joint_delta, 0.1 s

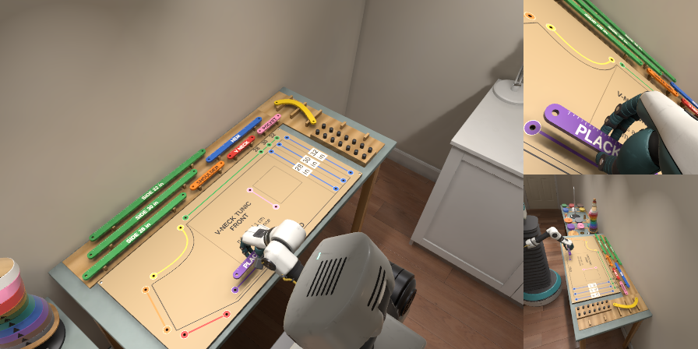R joints -6 11 124 8 -79 6, 405 -263 80, 4 0 -100, 100 0 4, 19, tips 15 29 124, 24 63 126, 6 63 125, -10 43 56, -22 42 51. Torso joints 405. Base. Camera -63 274 1248, 42 -52 -75, -77 -63 0

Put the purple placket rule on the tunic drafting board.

R500501500501500501485t501514496i499493498m500494498r500500500l500500500 B498519500
